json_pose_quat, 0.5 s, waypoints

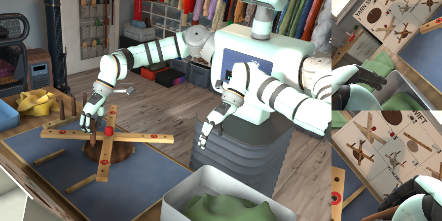R 580 -230 162, -1 -1 -100, 100 9 -1, 10, tips 13 28 104, 17 51 104, 3 50 104. L 394 77 204, 0 0 -100, -100 1 0, 81, tips 13 10 103, 18 -89 104, 3 -90 105. Base. Camera 1075 446 678, -69 -56 -46, -66 74 9
{"right": {"position": [0.580, -0.230, 0.162], "rotation": [0.002, -0.673, -0.740, 0.006], "gripper": 0.010, "thumb": [0.013, 0.028, 0.104], "index": [0.017, 0.051, 0.104], "middle": [0.003, 0.050, 0.104]}, "left": {"position": [0.394, 0.077, 0.204], "rotation": [0.002, 0.704, -0.710, 0.001], "gripper": 0.081, "thumb": [0.013, 0.010, 0.103], "index": [0.018, -0.089, 0.104], "middle": [0.003, -0.090, 0.105]}, "base": [0.000, 0.000, 0.000]}

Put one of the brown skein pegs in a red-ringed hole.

{"right": {"position": [0.585, -0.163, 0.150], "rotation": [0.003, -0.643, -0.766, 0.003], "gripper": 0.000, "thumb": [0.013, 0.036, 0.102], "index": [0.017, 0.047, 0.103], "middle": [0.003, 0.046, 0.102]}}
